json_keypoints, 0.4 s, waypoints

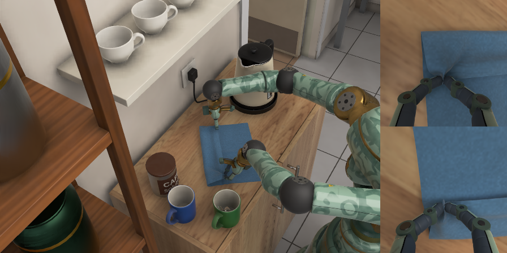R 397 -420 30, -4 1 -100, 12 99 0, 0, tips 0 -5 96, 0 5 96. L 414 -208 31, 43 -26 -86, -24 -96 17, 0, tips 0 5 97, 0 -5 97. Camera 586 568 1130, -7 -67 -74, -98 18 -8
{"right": {"points": [402.1, -420.8, 150.2, 396.2, -429.8, 30.2, 398.5, -409.9, 30.3], "thumb": [0.0, -4.7, 96.4], "index": [0.0, 5.3, 96.1]}, "left": {"points": [362.4, -176.2, 134.5, 411.4, -217.4, 32.5, 416.1, -198.3, 29.1], "thumb": [0.0, 5.4, 96.9], "index": [0.0, -5.3, 96.8]}}

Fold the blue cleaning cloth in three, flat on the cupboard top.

{"right": {"points": [391.3, -420.4, 131.6, 379.7, -428.6, 12.0, 382.0, -408.8, 12.1], "thumb": [0.0, 10.3, 88.5], "index": [0.0, -14.0, 85.1]}, "left": {"points": [345.8, -179.3, 117.1, 394.0, -216.4, 13.2, 399.2, -197.2, 10.7], "thumb": [0.0, -2.4, 93.3], "index": [0.0, 4.4, 92.5]}}
